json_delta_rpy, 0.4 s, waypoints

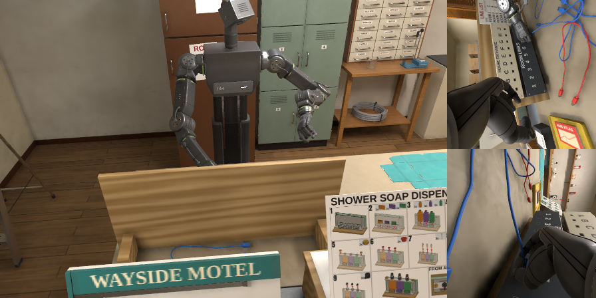R 674 -40 67, 70 4 -71, -3 100 2, 0, tips 17 32 89, 16 45 90, 5 37 56, -8 34 50, -17 33 45. L 467 306 248, 56 46 -68, -64 77 0, 16, tips 14 -20 91, 14 -60 91, 6 -36 62, -8 -34 55, -18 -33 50. Base. Camera 1678 -137 1019, -84 4 -54, 7 100 -4

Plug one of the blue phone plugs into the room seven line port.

{"right": {"position": {"x": -4.1, "y": -1.7, "z": 6.0}, "rotation": {"roll": 0.0, "pitch": -0.2, "yaw": -0.2}, "grip": 0.10, "thumb": {"thumb_x": -2.5, "thumb_y": -8.1, "thumb_z": 1.9}, "index": {"index_x": -1.4, "index_y": 10.7, "index_z": 2.0}, "middle": {"middle_x": 0.0, "middle_y": -1.1, "middle_z": 5.4}, "ring": {"ring_x": -1.0, "ring_y": 0.0, "ring_z": 2.7}, "little": {"little_x": -0.2, "little_y": -0.7, "little_z": 3.4}}, "left": {"position": {"x": 1.3, "y": -0.1, "z": -0.6}, "rotation": {"roll": 0.1, "pitch": 0.1, "yaw": 0.0}, "grip": 0.21, "thumb": {"thumb_x": 0.0, "thumb_y": 0.0, "thumb_z": -0.1}, "index": {"index_x": -0.2, "index_y": -0.7, "index_z": -0.4}, "middle": {"middle_x": 0.0, "middle_y": 0.0, "middle_z": 0.1}, "ring": {"ring_x": -0.1, "ring_y": 0.0, "ring_z": -0.5}, "little": {"little_x": 0.3, "little_y": 0.0, "little_z": -0.6}}}
